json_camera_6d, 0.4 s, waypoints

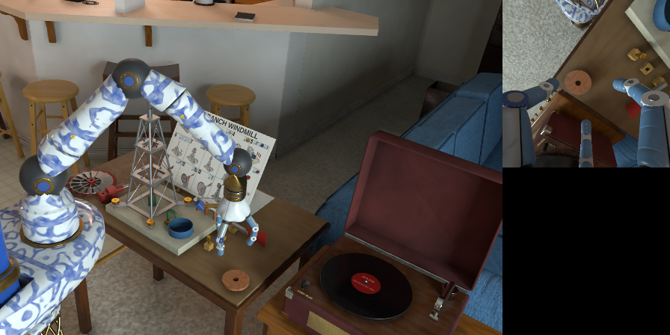R -59 203 1342, -10 86 51, 44 -42 79, 91, tips 0 -53 146, 46 27 146, -46 26 147. Base. Camera 1009, 8 -86 -51
{"arm": {"position": [-0.059, 0.203, 1.342], "rotation": [-0.891, -0.301, 0.340, 0.444, -0.418, 0.793], "gripper": 0.091, "thumb": [0.000, -0.053, 0.146], "index": [0.046, 0.027, 0.146], "middle": [-0.046, 0.026, 0.147]}, "base": [0.000, 0.000, 0.000]}

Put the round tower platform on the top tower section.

{"arm": {"position": [-0.041, 0.297, 1.372], "rotation": [-0.892, -0.293, 0.344, 0.444, -0.422, 0.790], "gripper": 0.091, "thumb": [0.000, -0.053, 0.146], "index": [0.046, 0.027, 0.146], "middle": [-0.047, 0.026, 0.146]}, "base": [0.000, 0.000, 0.000]}
